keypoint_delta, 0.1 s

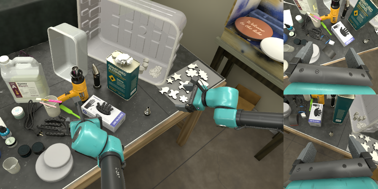R 254 760 618, -68 59 43, 37 -24 90, 94. L -147 735 456, -26 64 72, 96 8 27, 94. Camera 1045, 7 77 63, 100 -9 0

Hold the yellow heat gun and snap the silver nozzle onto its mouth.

R491532526505487519477506464 L477532537503488504516498515
